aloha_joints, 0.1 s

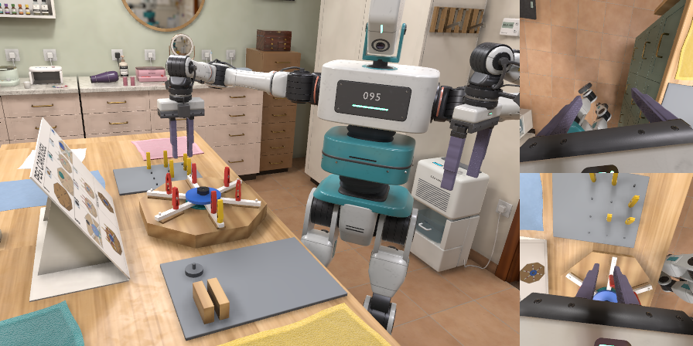R joints 94 95 -81 106 -87 102 -35, 336 -509 1018, 0 0 -100, -73 69 0, 34. L joints 112 58 -85 117 112 -106 -54, 364 248 1107, 0 0 -100, 89 -45 0, 115. Torso joints 383. Base. Camera 1314 146 1442, -86 -35 -38, -39 92 5
[1.962, 1.018, -1.479, 2.050, 1.956, -1.843, -0.941, 0.90, 1.638, 1.650, -1.412, 1.855, -1.510, 1.787, -0.604, 0.26, 0.383, 0.000, 0.000, 0.000]

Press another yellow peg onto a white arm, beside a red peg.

[1.962, 1.018, -1.481, 2.052, 1.954, -1.841, -0.940, 0.90, 1.637, 1.775, -1.448, 1.825, -1.537, 1.759, -0.762, 0.26, 0.384, 0.000, 0.000, 0.000]
